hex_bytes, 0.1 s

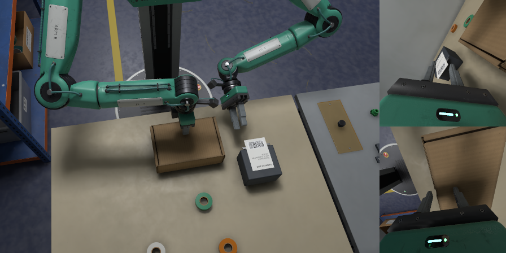R 36 997 513, 1 100 -2, 19 -2 -98, 54. L 230 969 503, 19 20 -96, -36 93 12, 35. Base. Camera 1860, 5 89 45, 100 -6 0

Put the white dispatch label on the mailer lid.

7FC80781483180680982777980981F7E08028E1AE6800800800
